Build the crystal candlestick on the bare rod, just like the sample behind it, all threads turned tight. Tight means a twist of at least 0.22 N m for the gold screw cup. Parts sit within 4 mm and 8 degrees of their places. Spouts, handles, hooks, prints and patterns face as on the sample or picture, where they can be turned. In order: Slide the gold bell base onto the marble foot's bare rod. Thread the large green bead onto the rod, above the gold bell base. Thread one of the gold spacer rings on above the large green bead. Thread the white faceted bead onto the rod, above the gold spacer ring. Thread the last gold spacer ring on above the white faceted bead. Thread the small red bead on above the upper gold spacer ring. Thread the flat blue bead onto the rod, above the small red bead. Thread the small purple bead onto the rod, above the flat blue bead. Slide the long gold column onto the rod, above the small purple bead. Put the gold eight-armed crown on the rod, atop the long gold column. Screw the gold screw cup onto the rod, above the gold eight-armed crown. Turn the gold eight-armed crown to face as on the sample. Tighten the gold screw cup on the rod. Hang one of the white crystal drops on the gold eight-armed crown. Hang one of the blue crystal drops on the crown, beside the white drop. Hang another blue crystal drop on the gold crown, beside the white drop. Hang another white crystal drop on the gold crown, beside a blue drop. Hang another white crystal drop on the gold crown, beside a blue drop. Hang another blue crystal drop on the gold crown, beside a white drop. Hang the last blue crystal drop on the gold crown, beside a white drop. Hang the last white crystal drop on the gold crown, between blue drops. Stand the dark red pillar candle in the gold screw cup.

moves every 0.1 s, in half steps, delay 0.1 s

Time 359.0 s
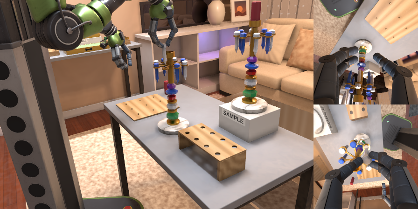C522 R506537493502600501408502462012t500486645i512515646m488515646e435514425 L464564532531594486543500590031t500525645i512476647m488476647e364484554

hold
R501506498504500500500
R502514497507500500500
R502530497
R499546497504500500500
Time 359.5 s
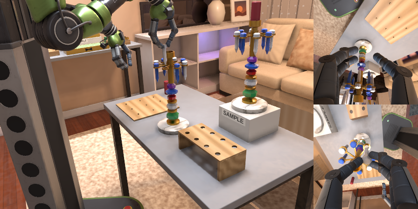C522 R506538493501600502408502462012t500486645i512515646m488515646e435515425 L464564532531594485543500590031t500525645i512476647m488476647e364484554

R499564497
R499576497
R501574498
R498564499
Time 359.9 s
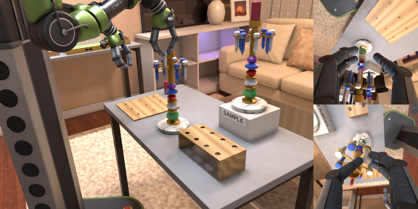C522 R506546493501600504408502462012t500486645i512515646m488515646e433515422 L464564532531594486543500590031t500525645i512476647m488476647e364484554

R498548499
R498534499t500507498i500494498m500493498
R499522497t500502499i500498499m500498499
Rt500499500i500501500m500501500
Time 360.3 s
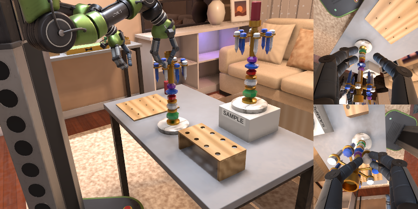C522 R506555493501600504408503462012t500485645i512515646m488515646e431515421 L464564532531594486543500590031t500525645i512476647m488476647e364484554

Rt500498500i500502500m500502500
R500504500t500497500i500503500m500503500
Rt500496500i500504500m500504500
Rt500495500i500505500m500505500
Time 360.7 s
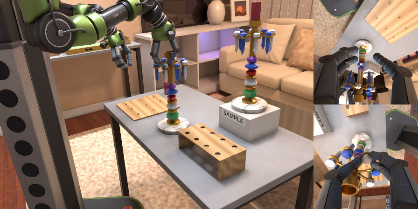C522 R506556492501600504408503462017t500483646i512517646m488517646e431515421 L464564532531594486543500590031t500525645i512476647m488476647e364484554

Rm500503500
Rt500497500i500502500
hold
hold
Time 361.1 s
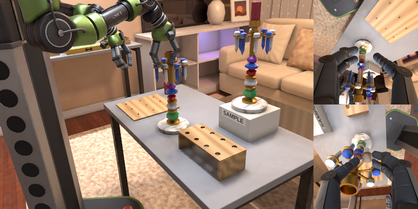C522 R506556493501600504408503462027t500477646i512521647m488521646e431515421 L464564532531594486543500590031t500525645i512476647m488476647e364484554

hold
R499472497 L527518497502498508500t500508500i500492500m500492500
R496448491 L557534498504496516500
R484444463502508501500 L596544505505496524500t500507500
R472462429503518502500 L622544517505498528500
